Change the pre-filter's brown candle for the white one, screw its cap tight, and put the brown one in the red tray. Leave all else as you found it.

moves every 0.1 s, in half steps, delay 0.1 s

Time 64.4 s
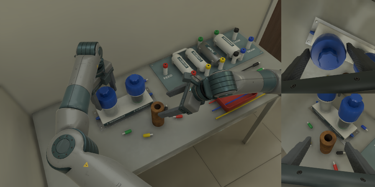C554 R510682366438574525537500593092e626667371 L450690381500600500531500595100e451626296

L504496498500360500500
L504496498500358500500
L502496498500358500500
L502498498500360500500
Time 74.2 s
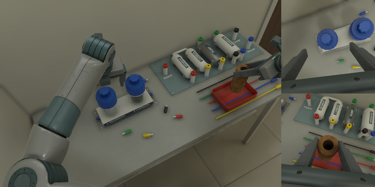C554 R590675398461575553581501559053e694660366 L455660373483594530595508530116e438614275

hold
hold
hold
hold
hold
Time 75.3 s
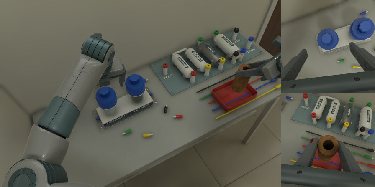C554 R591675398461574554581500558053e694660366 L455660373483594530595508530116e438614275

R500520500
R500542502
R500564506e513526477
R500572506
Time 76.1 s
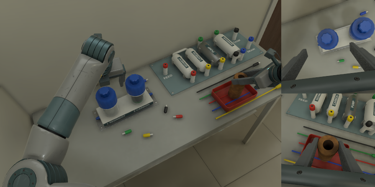C554 R590691399461574554581500558053e697667360 L455660373483594529595508530116e438614275

hold
R502506498
hold
hold
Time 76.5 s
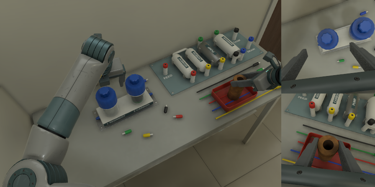C554 R590693399461574554581500558053e698668359 L455660373483594530595508530116e438614275

R502500498500500500540
R502500498500500500540
R502500498500500500540
R500498500500500500514
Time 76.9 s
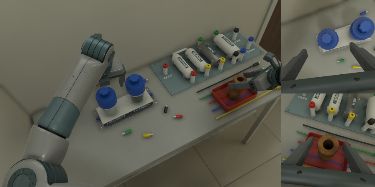C554 R591693399461574554581500558093e698668359 L455660373483594529595508530116e438614275

R500494498 L502496498
R502474494
R506446490
R504412494
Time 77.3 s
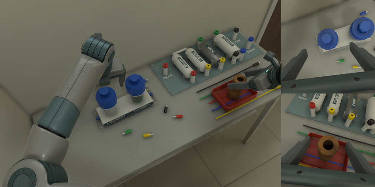C554 R591690399461574554581500558096e698667360 L455660373483594529595508530116e438614275

R498388502
R485382519e455440556
R476386533
R474406537
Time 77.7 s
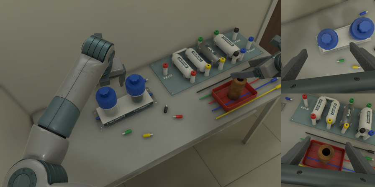C554 R589671401461574554581500558096e692658368 L455660373483594530595508530116e438614275

R479430529
R487458517
hold
hold
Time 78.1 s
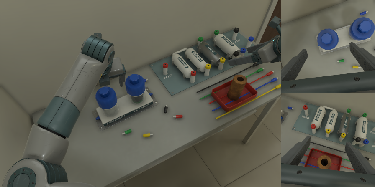C554 R586662406461575554581500558096e687653373 L455660373483594529595508530116e438614275

hold
hold
hold
hold
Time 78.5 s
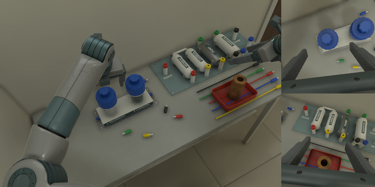C554 R586662406461574554581500558096e687653373 L455660373483594529595508530116e438614275

hold
hold
hold
hold
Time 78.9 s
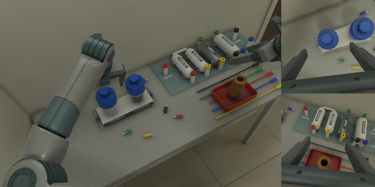C554 R586662406461574554581500558096e687653373 L455660373483594529595508530116e438614275

done
